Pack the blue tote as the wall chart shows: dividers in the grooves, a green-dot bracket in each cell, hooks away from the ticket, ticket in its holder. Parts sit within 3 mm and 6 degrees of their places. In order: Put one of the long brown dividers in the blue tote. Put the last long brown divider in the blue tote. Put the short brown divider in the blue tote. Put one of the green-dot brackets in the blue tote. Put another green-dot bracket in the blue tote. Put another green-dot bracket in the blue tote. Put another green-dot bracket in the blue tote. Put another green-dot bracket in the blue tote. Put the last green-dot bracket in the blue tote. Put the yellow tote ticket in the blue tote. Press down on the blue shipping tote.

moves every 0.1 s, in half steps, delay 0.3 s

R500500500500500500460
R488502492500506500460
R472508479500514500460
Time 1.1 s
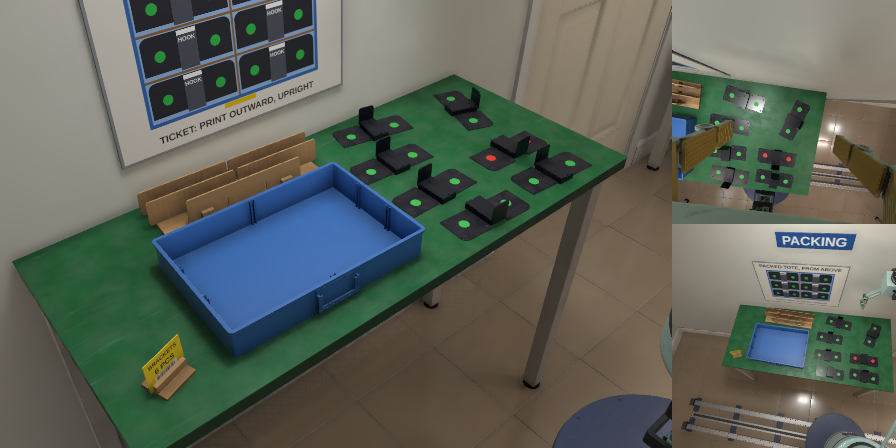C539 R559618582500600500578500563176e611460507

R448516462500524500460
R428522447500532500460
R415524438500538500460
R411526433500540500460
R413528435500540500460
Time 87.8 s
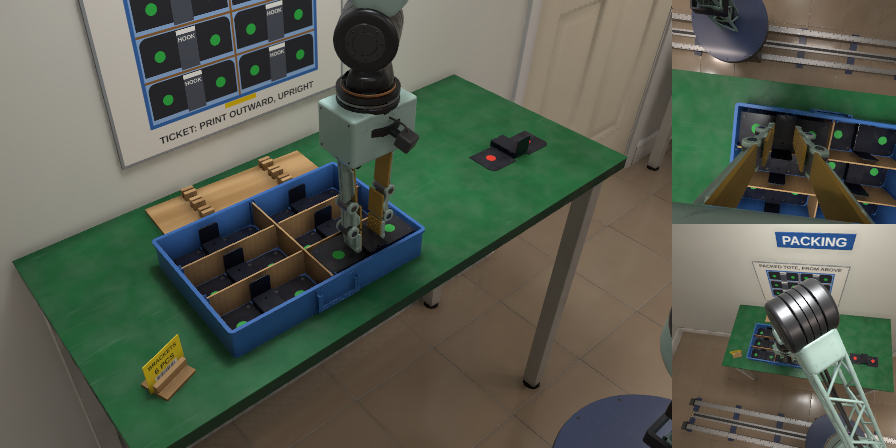C539 R510674455501600500421501439036e549479448

R500526500
hold
R500504500
hold
hold
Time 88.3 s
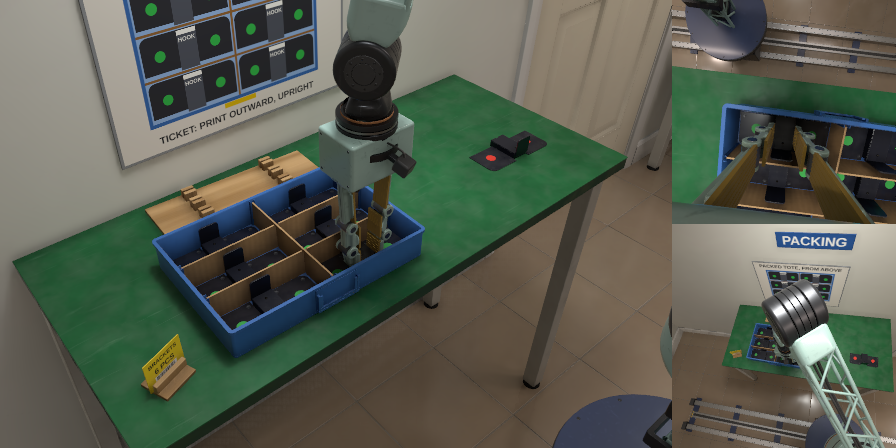C539 R510683455500600500421500439036e544485449

R500500500
hold
hold
hold
R500500500500500500524
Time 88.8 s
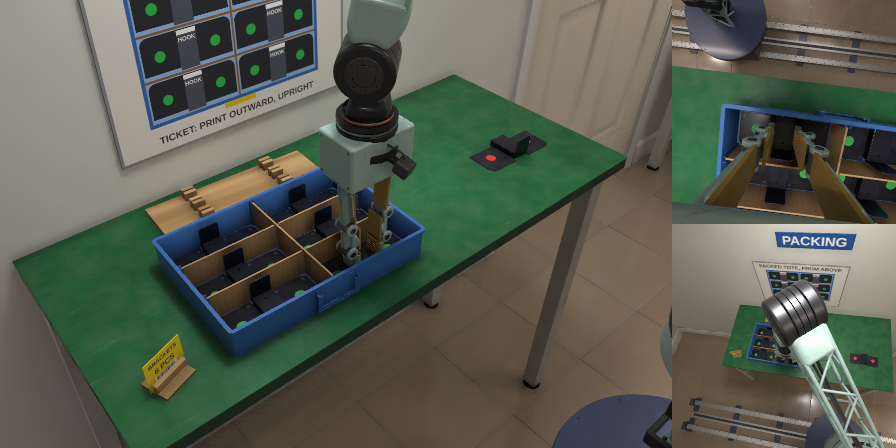C539 R510683455500600500421500439036e543485449

hold
hold
hold
hold
hold
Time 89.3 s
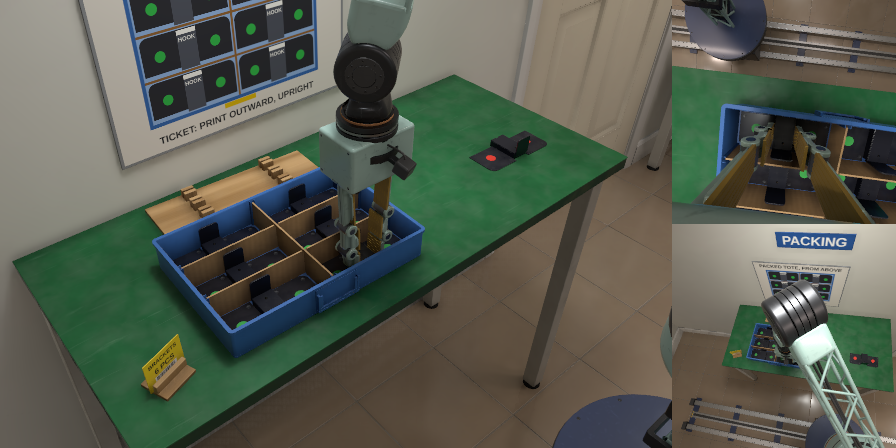C539 R510683455500600500421500439052e543485449

hold
R500484500
R500464500
R502436499
R499420498500500500462
R483416486500508500500
R463422468499518498500
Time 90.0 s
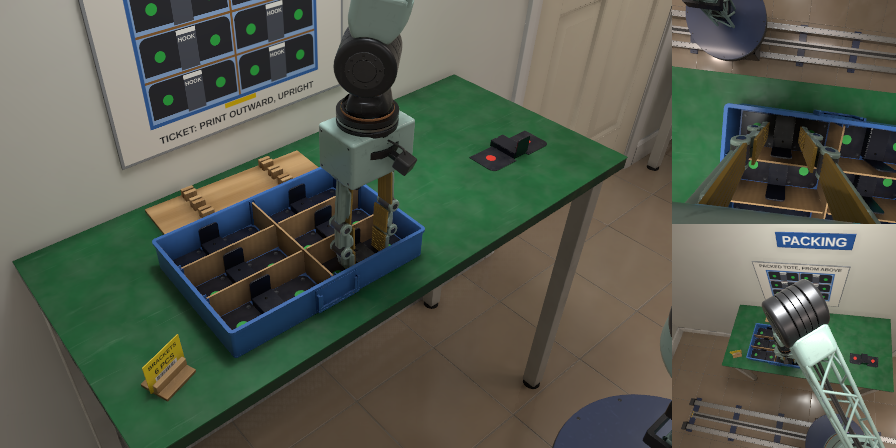C539 R510678455500600500421500439060e548480448

R441440450500528497500
R426458439500536497500
R416478429499540498500
R415486428497540500500
R416490426498540501500
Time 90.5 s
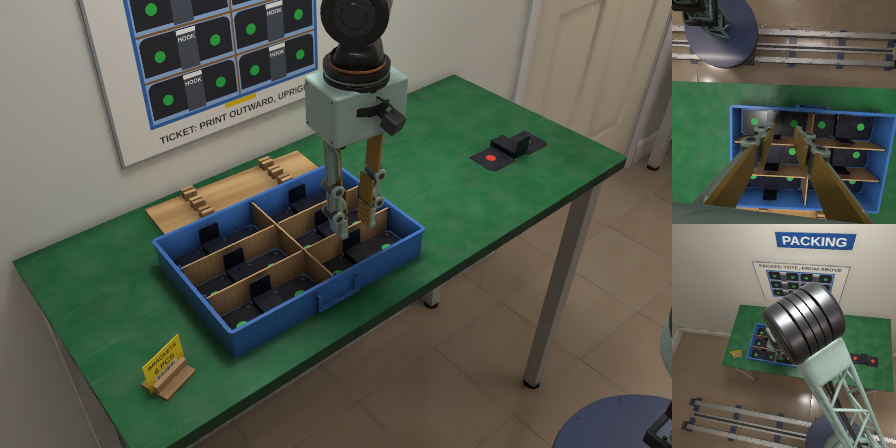C539 R502659448500600501413500451024e557470439

R414494426498542501500
R414500426500542503500
R414502426498540504500
R415502425498540504500
R414504426498542504500
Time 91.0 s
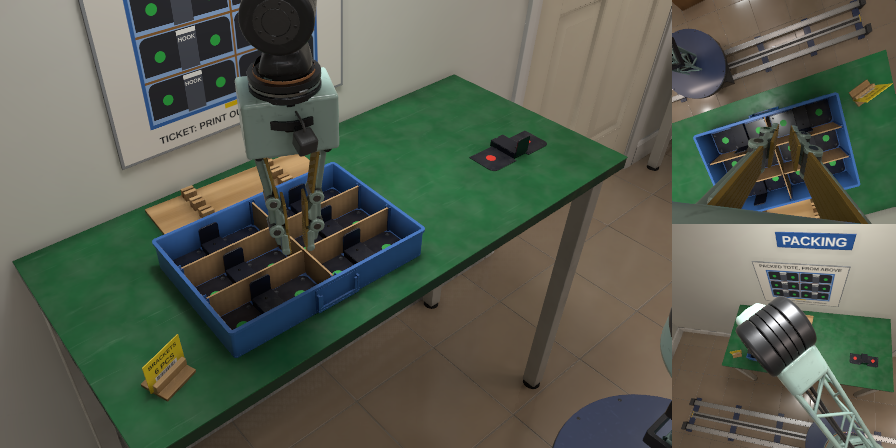C539 R480655430502600501401502487022e548478427

R415508428498542504500
R415508428498540504500
R418514428498540504500
R418518428498540504500
R429528439498534504500
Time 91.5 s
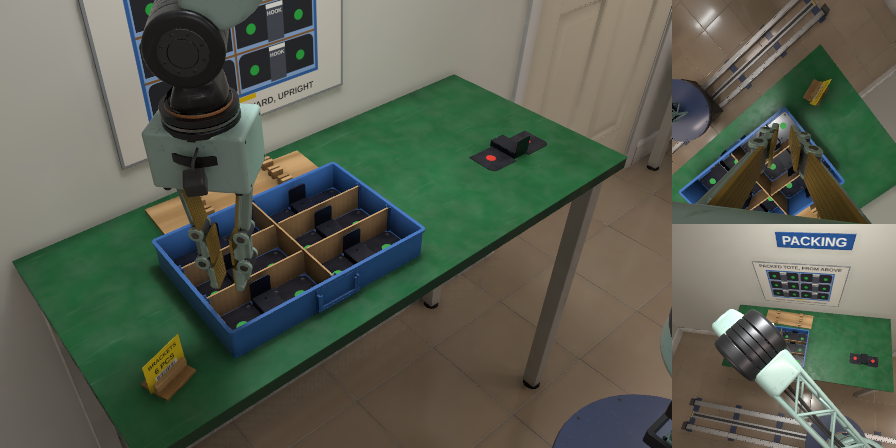C539 R458656411502600501403501524022e539490416

R444536453498526504500
R468538474498514504500
R487532490
R497520500
R500510500498500504500
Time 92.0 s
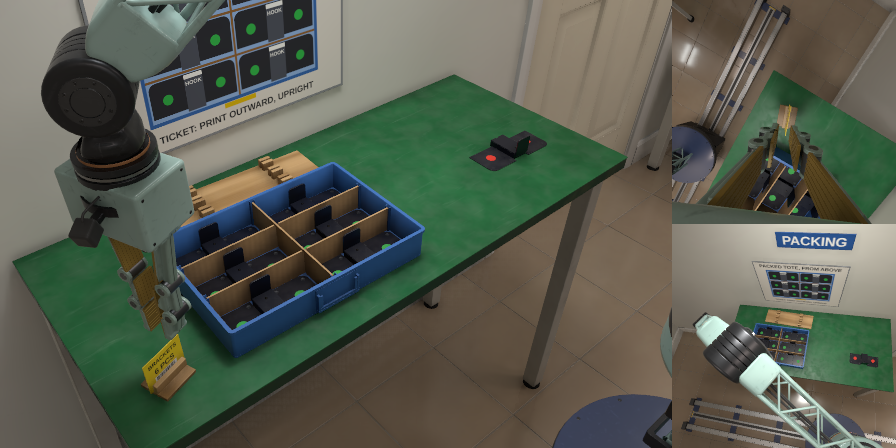C539 R440662396502600501414501551022e529505408

hold
R500498500
hold
R500514500
R502528499
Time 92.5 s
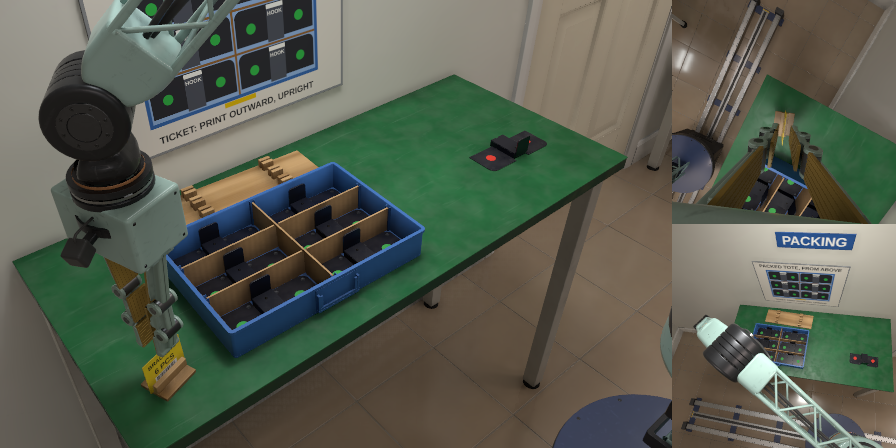C539 R439666396500600500415500552022e528505408

R502538499
R502530499
R500516500
R500506500
hold
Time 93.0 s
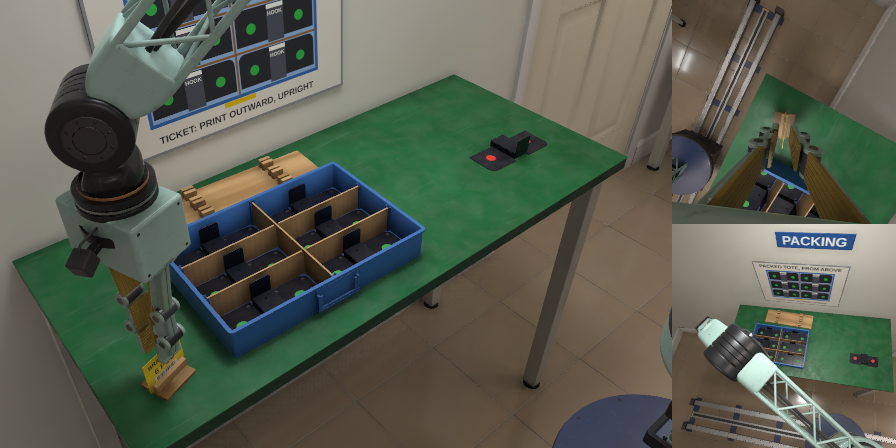C539 R439671396501600500415500552022e526509408

R500500500500500500478
hold
hold
hold
hold
hold
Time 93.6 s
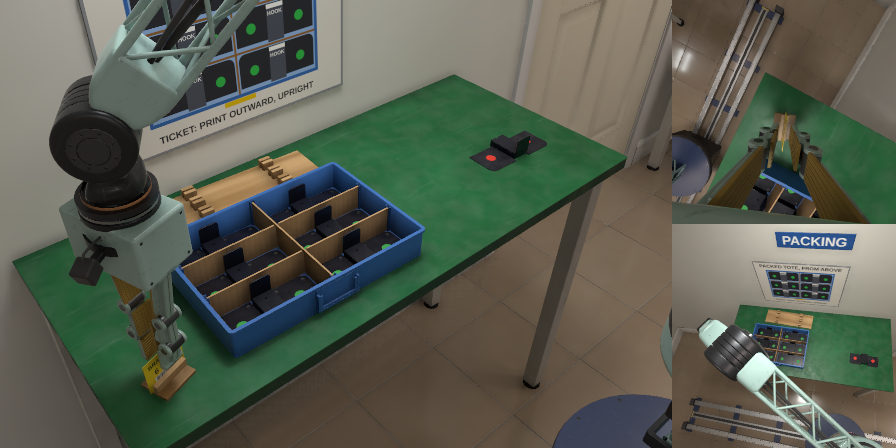C539 R439672396500600500415500552018e526509408

hold
hold
R500480500
R500458500
R500436500
R504434502500502500500
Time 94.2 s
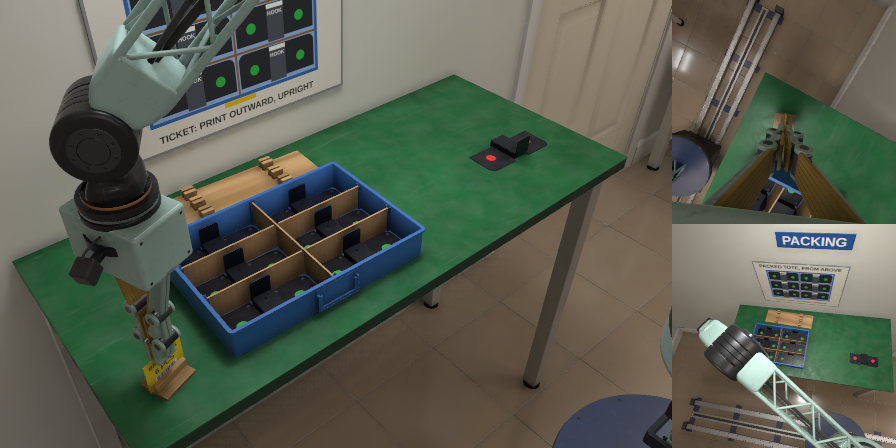C539 R439672396500600500415500552000e527509408

R519434510499504498500
R539434525499506498500
R563448542499510498500
R583464551500516497500
R594480558500518497500
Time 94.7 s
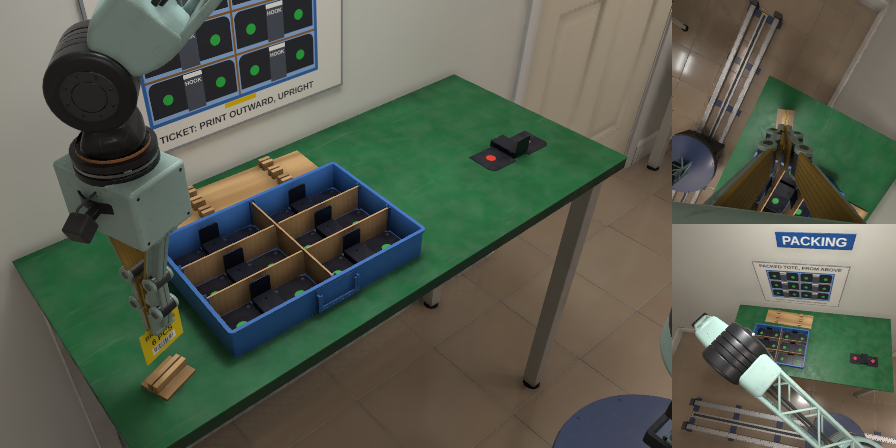C539 R443655398499600500416499554000e535496410

R595488559502516496500
R596496561501516494500
R596500561502518493500
R596502561501518494500
R595504559502516496500
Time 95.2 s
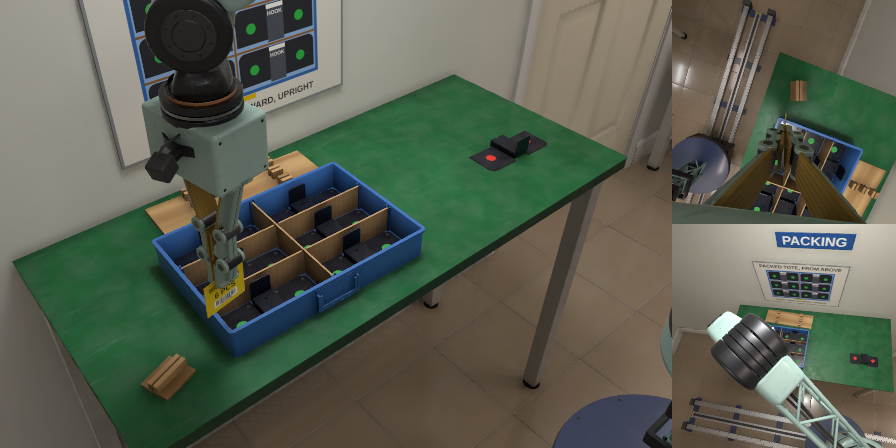C539 R466649412498600499424499565000e548478418

R595508559502516496500
R593514556502516496500
R579524549502514496500
R559530537502510496500
R531534521503506495500
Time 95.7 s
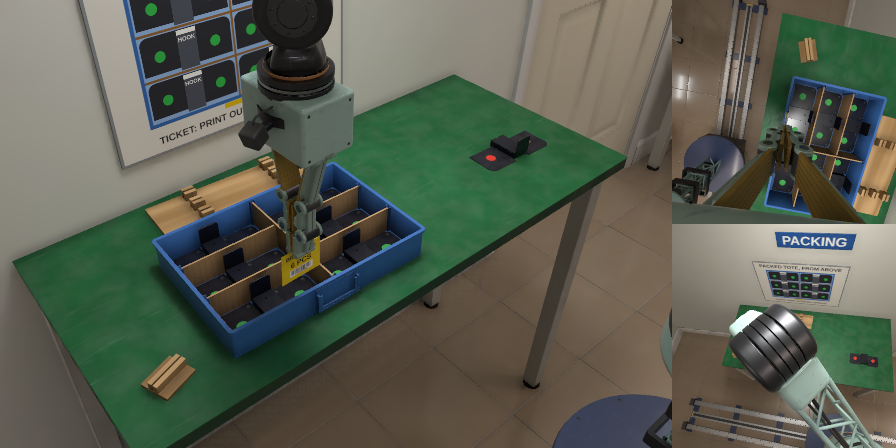C539 R491651426498600499435499576000e558468427

R511530507
R500518500
R499506498500500500500
hold
hold
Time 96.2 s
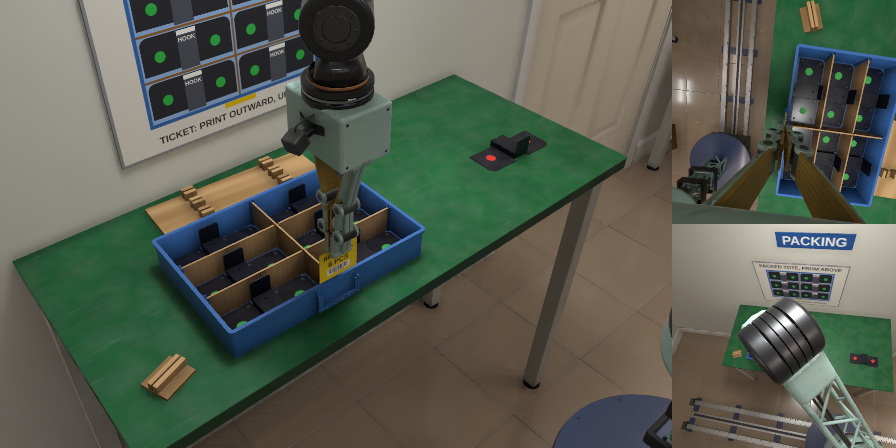C539 R499658431500600500439500579000e556470430

hold
R500504500
R501508502
R501512502
R500512500
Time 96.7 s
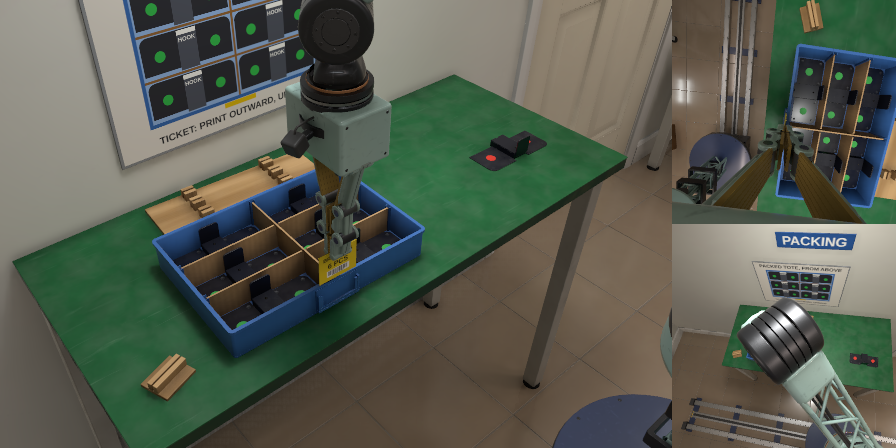C539 R499658431500600500439500580000e556470430

R498512501
R497512503
R497512503
R498512501
R500510500
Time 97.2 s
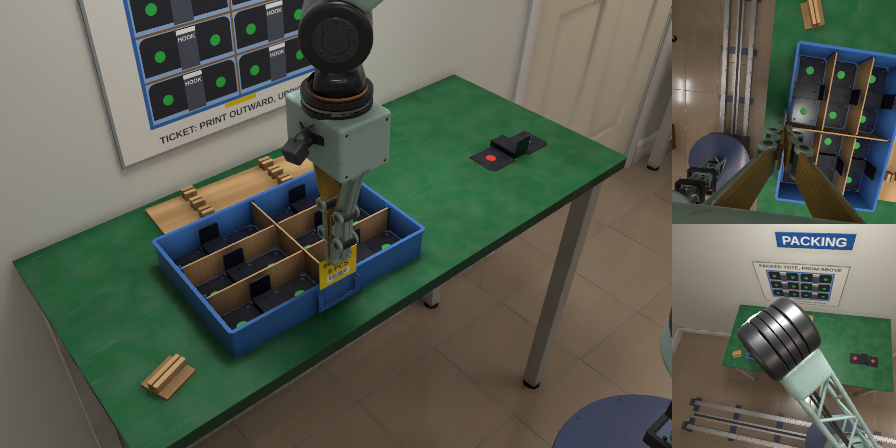C539 R499661432500600500439500580000e554472430

R500510500
R500512500
R500514500
R500512500
R502512499
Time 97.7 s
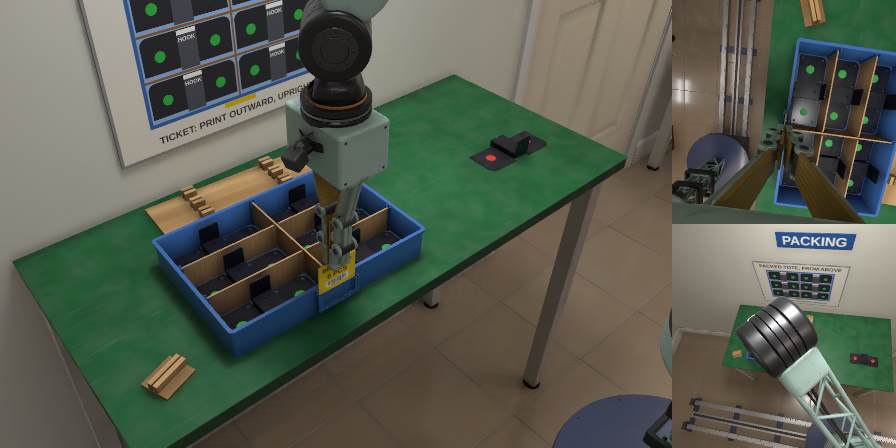C539 R499664432500600500439500580000e552474430

R502512499
R500512500
R500510500
R500512500
R500512500
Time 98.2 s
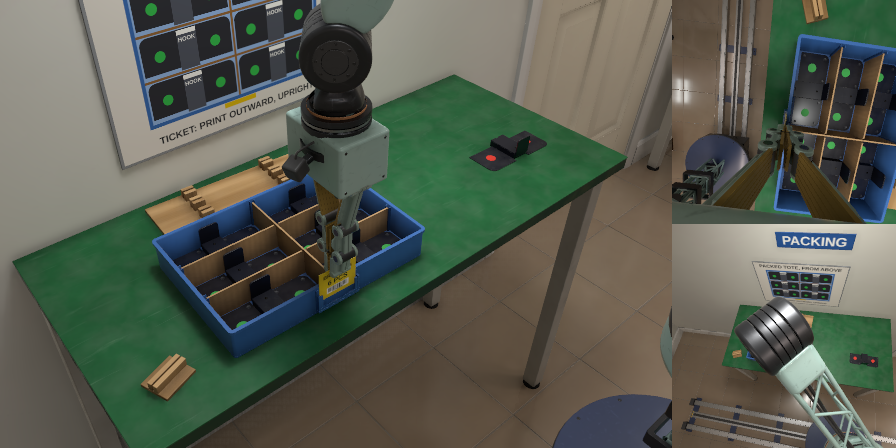C539 R499668432500600500439500580000e550476430

R501512502
R501512502
R500510500
hold
R500500500
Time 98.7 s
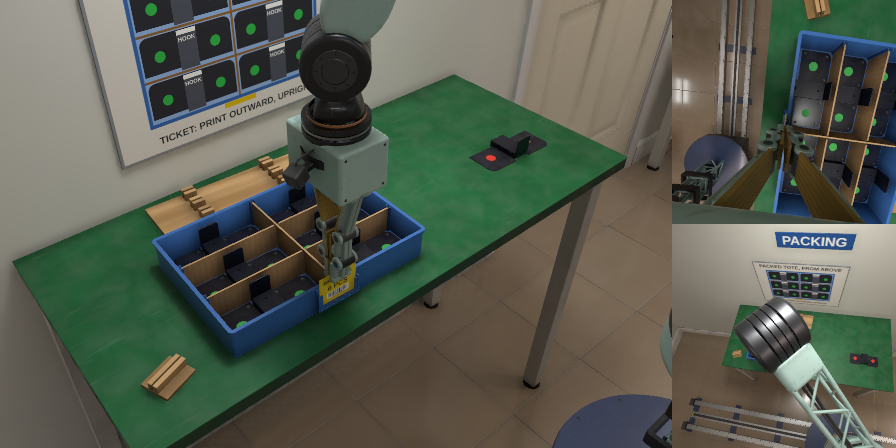C539 R499671432500600500439500580000e548478430

hold
hold
hold
hold
hold
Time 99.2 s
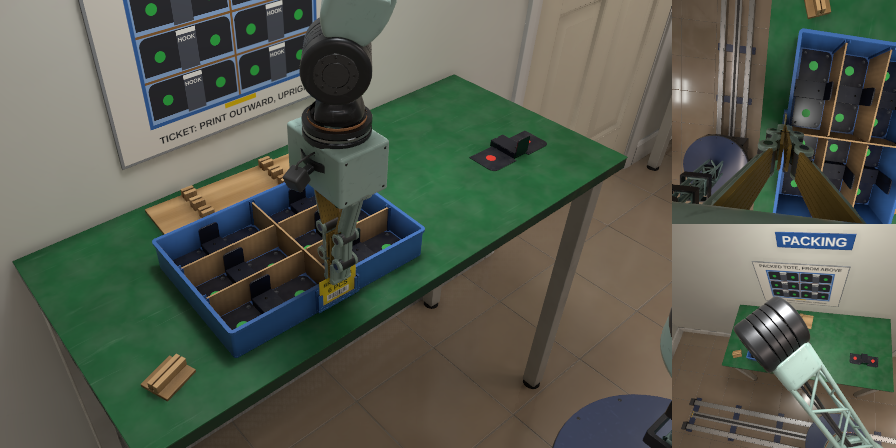C539 R499671432500600500439500580000e548479431

R500500500500500500510
R500500500500500500508
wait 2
R500500500
R500484500
R499462498500500500536
R500436500
